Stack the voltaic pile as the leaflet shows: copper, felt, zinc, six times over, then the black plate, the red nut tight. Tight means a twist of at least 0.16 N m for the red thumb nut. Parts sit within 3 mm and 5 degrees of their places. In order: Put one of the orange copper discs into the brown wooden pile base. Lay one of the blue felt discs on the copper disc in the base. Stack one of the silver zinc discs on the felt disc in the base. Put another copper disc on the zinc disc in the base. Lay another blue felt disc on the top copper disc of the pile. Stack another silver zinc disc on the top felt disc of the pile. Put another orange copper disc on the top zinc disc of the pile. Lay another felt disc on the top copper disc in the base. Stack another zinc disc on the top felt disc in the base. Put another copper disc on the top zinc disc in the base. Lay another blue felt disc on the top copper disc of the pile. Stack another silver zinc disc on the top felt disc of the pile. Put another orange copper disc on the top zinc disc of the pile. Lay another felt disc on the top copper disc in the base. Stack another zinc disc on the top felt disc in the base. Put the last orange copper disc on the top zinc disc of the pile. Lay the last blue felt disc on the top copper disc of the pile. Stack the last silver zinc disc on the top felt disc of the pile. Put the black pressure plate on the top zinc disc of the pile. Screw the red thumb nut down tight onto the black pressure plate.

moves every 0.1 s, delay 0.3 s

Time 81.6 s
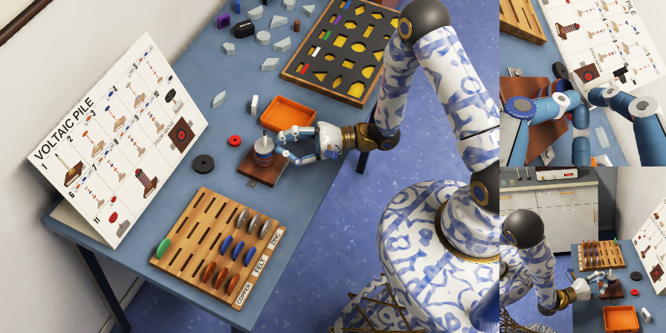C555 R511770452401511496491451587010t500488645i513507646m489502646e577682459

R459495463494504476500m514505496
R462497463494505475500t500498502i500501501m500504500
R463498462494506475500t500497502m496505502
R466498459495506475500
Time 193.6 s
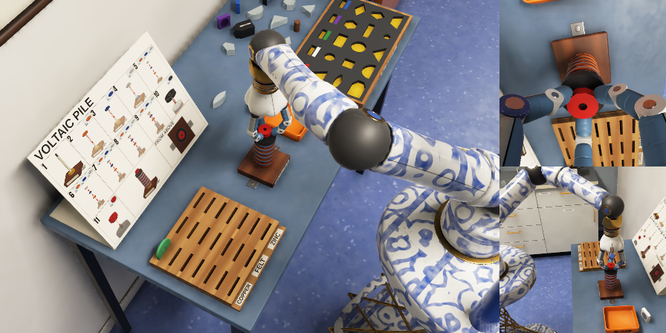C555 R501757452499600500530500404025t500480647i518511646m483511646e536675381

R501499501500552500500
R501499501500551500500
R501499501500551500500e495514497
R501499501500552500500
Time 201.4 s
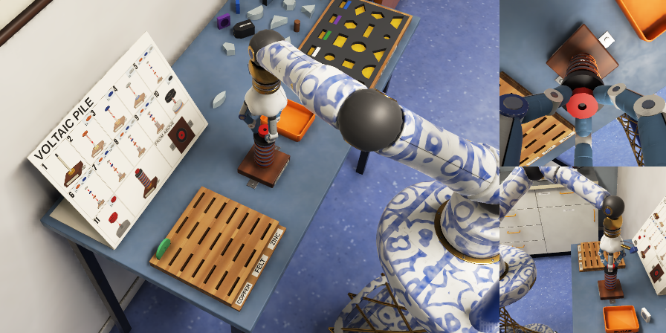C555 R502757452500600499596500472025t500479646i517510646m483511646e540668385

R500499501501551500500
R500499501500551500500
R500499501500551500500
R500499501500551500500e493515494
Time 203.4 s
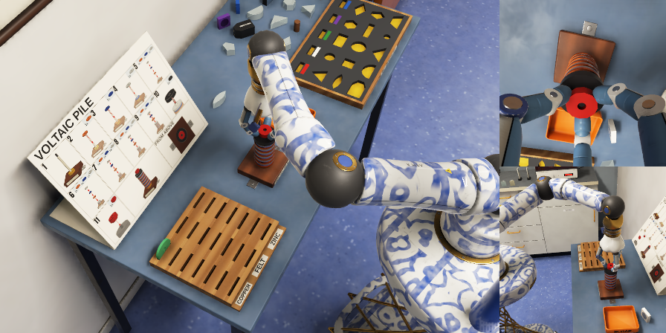C555 R501757452501600500433500574025t500479646i518510646m483510646e529693376

R501498501500519501500e494525500
R500498500500514501500i483494492m513485492e488564505
R499499499500506500500e492556505
Rt500514494i481496492m511485492
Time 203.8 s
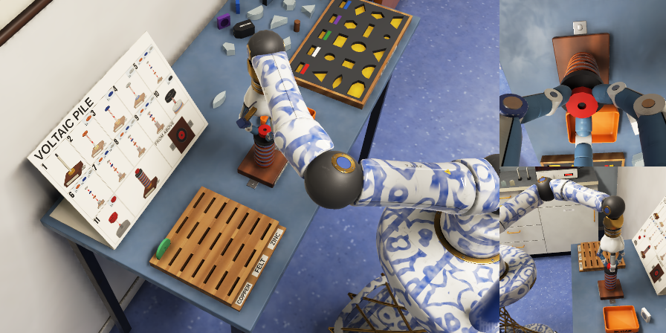C555 R502757452501600500456500590025t500479646i518509646m484511646e529694376

hold
Rm511484491
hold
R500500500500500500500
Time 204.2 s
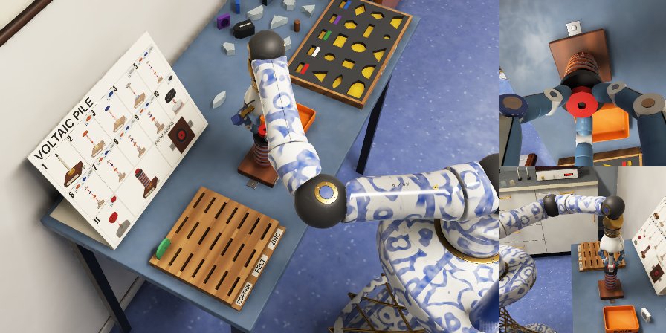C555 R502757452501600500468500595025t500479646i519508646m484511647e526713377

Ri482496492m511483491
hold
hold
hold
R500499500t500511495i487496494m510491494
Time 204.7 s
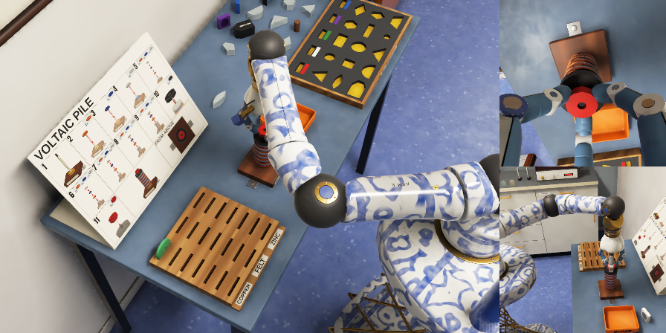C555 R502757452501600500467500594025t500479646i519508646m484511646e526713377

R500498500t500504498i495499498m503495498e501493497
Rt500499500i501500500m499500500e501488498
R500497500t500499500i501501500m499500500
R500492500t500498500i501501500m498500500
R501485500t500498500i502501500m498500500
R503476500500497500500t500495500i504503500m494503500e503475500
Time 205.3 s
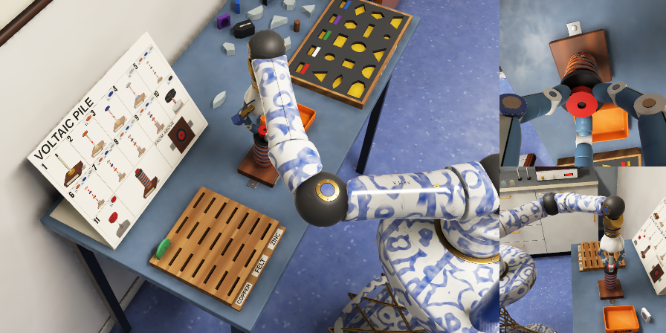C555 R502757452501600500467500594027t500478647i520509647m483512647e526710376

R506469500500494500500t500491500i508506500m490505500e505467499
R516468500500492500500i507506500
R525472500500492500500
R524482501500494499500
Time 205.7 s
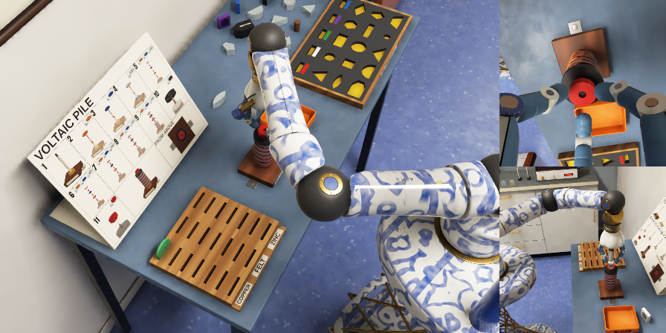C555 R502751452501600500466500594033t500474647i522510647m480513647e527704376

R517492501500496499500
R509497500
hold
hold
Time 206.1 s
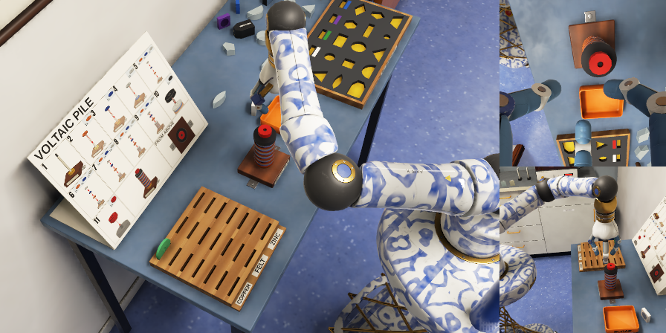C555 R511739453500600500456500590049t500467647i528516647m472517647e529695375

hold
hold
hold
hold
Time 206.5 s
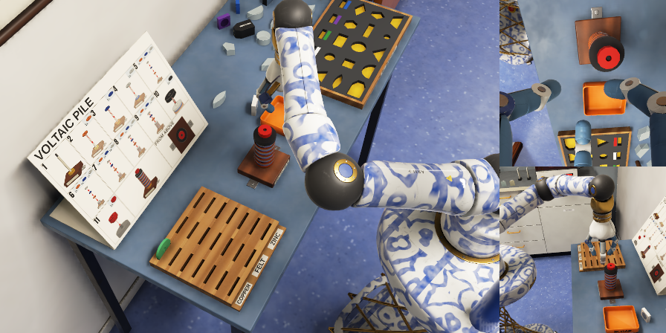C555 R513739453500600500454500589050t500467647i529516647m472517647e529694375

hold
hold
hold
hold
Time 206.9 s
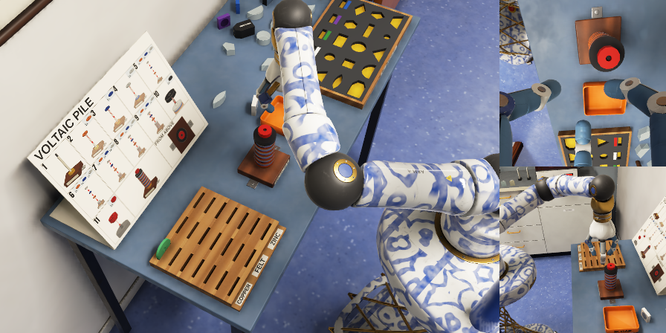C555 R513739453501600500454500589050t500467647i529516647m472517647e529694375

hold
hold
hold
hold
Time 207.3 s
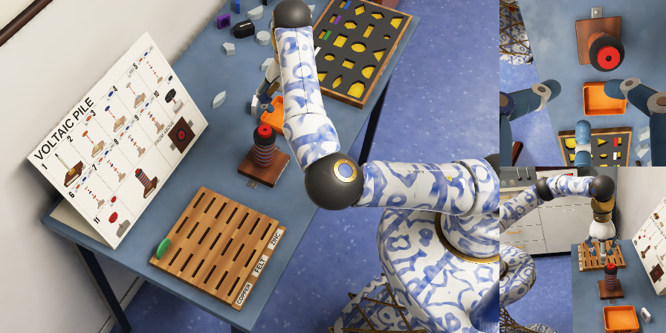C555 R513739453501600500454500589050t500467647i529516647m472517647e529694375

done
